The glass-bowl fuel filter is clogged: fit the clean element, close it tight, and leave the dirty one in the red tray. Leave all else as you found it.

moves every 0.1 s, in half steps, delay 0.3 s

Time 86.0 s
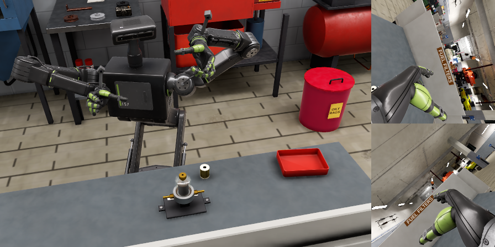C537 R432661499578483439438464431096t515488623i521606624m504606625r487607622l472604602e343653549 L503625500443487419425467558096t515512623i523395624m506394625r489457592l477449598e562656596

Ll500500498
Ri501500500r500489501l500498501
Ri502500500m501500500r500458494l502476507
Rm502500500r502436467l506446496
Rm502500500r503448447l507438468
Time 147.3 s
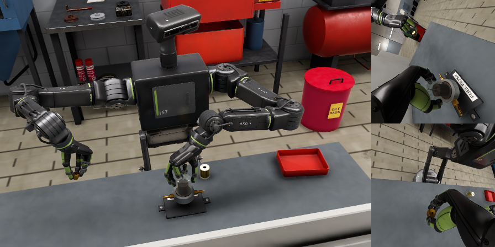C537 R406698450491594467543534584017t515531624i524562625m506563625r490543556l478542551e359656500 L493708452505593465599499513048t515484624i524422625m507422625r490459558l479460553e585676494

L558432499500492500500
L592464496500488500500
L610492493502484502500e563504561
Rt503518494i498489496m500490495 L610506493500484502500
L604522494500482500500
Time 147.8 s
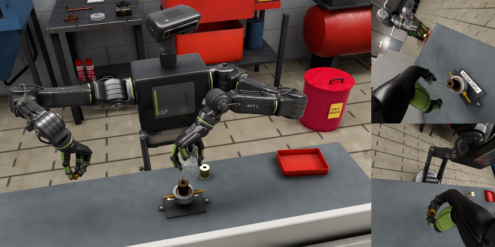C537 R406698450491594467543534584017t515531624i524562625m506563625r490543556l478542551e359656500 L501689451507593465599499517048t515485624i524422625m506422626r490458556l478458551e588666496

L594540496500480498500
L572566496500480498500
L548588499500480498500
L524602501500482498500
L506604502500484498500e508536516
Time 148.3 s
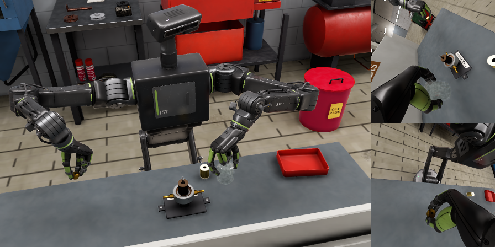C537 R406698450491594467543534584017t516530624i524562625m506562624r490543556l478542551e359656500 L529696449512593466594500534048t515485624i524422625m506422626r490458556l478458551e603671514

L500592502500488500500
L500574504498492500500
L500550504498496500500
L500528502
L500512502
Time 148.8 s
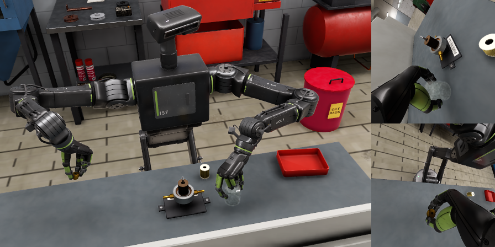C537 R406698450491594467543534584017t516530624i524562625m506562624r490543556l478542551e359656500 L534722449517594469588499547048t515485624i524422625m506422626r490458556l478458551e607681520

Rt501519494i498490497m500492497 L500506502
hold
hold
L502500502500496500500t500486498i499506499m500507498r500499500
Lt500495500i500502500m500502500
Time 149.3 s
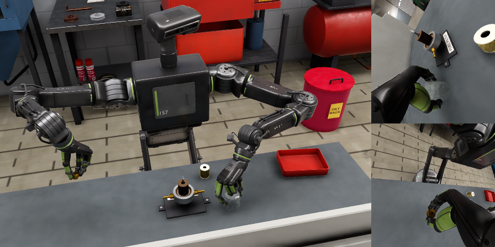C537 R406698450491594467543534584017t516530624i524562625m507562625r490543556l478542551e359656500 L533728449517593468588500548048t515485624i524422625m506422626r490458556l478458551e607685521

L500500502500496500500t500501500i500499500m500499500r500501500
L500498502t500503500i500497500m500497500r500501500
L502486502500502500500t501505500i500495500m500495500
L502466502500504500500t501510500i500490500m500489500r500500503l500501503
L502436502502506500500t500507500i500492500m500492500r500501503
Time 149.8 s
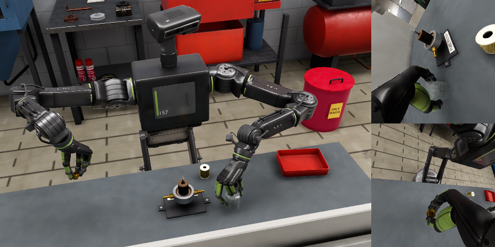C537 R406698450491594467543534584017t516530624i524562625m507562625r490543556l478542551e359656500 L533728449518593469587500550050t515487624i524422625m506421626r490458556l478458551e606685521

L500410502502510500500r500501507l501502506
L494396502502514500500l501501503
Rt500518494e500500498 L484396502502516502500t500494500i500505500m500505500r500500506l501501506e490452478
L456412505502518502500
L424436508504520502500i500505500m500505500
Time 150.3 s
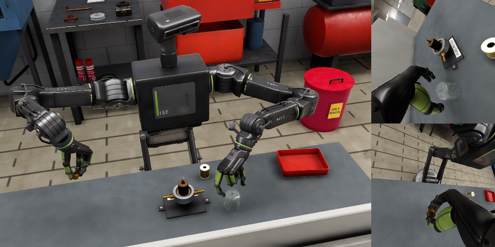C537 R406698450490594467543534584017t516530624i524562625m507562625r490543556l478542551e359656500 L533713449516594469590499545069t515495624i524412625m506411626r490460561l478460555e607680520

L402464508504520502500t500496500i500504500m500505500
L394482508502518502500t500496500i500502500m500502499l500500499
L394494510500516502500t500498500i500502500m500502500l500500499
L398502512500514500500t500495500i500503500m500503500r500500499e437492439
R502496504 L420520510500514502500t500499500i500501500m500501500r500501500l500500501e447500455
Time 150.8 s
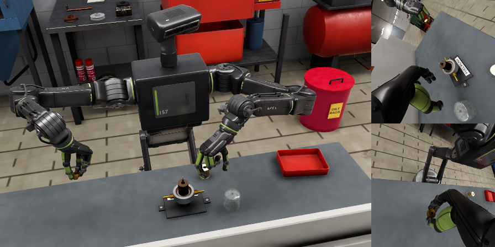C537 R406698450490594467543534584017t515530624i524562625m507562625r490543556l478542551e359656500 L515696450510595469596499528055t515488624i524418625m506418626r490459566l479461560e599671507

L444534507500514502500t500501500
L474534505500510502500t500502500r500500501
L494524504500506502500
L502514502
L502506502
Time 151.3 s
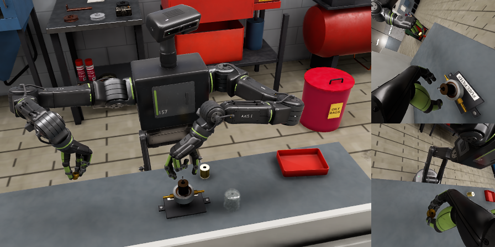C537 R406698450491594467543534584017t515530624i524562625m507562625r490543556l478542551e359656500 L493701452505595469599499515051t515486624i524420625m506420625r490460566l478461560e585671494

hold
hold
hold
hold
hold
